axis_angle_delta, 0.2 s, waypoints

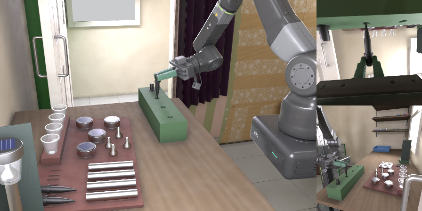R 457 -316 155, 94 26 -20, -27 96 0, 15. Camera 628 818 527, -14 -91 -39, -99 14 1

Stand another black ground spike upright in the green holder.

position: 0.0 0.0 -2.6; rotation: -0.19 -0.42 -0.89 0.6; gripper: 0.0
